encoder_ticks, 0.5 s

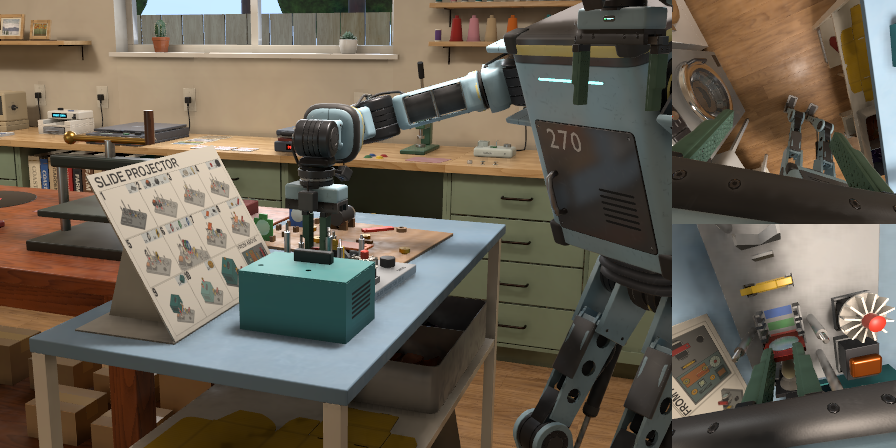R joints 89 39 -75 88 73 -90 8, 539 -234 888, 0 0 -100, -63 78 0, 21. L joints 143 68 -86 123 -59 111 -110, 333 313 1198, 0 0 -100, 15 -99 0, 110. Torso joints 458. Base. Camera 1175 1206 1282, -42 -88 -22, -90 43 0
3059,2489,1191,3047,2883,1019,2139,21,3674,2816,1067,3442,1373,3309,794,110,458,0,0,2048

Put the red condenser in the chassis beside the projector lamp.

3058,2489,1190,3046,2882,1021,2139,40,3674,2816,1067,3442,1373,3309,794,110,458,0,0,2048
